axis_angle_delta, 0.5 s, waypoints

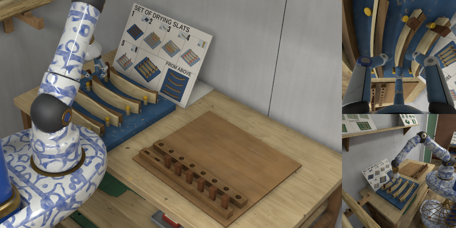R 474 323 150, 17 -5 -98, 93 -31 18, 34, tips 0 -25 146, 22 12 147, -22 12 147. Base. Camera -571 -1032 1240, 59 54 -60, 69 -73 2

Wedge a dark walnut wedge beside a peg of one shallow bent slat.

position: -4.2 -18.8 0.0; rotation: 0.04 0.36 0.93 7.4; gripper: 3.5; thumb: 0.0 0.0 0.0; index: 0.0 0.0 0.0; middle: 0.0 0.0 0.0
base: 0.0 0.0 0.0
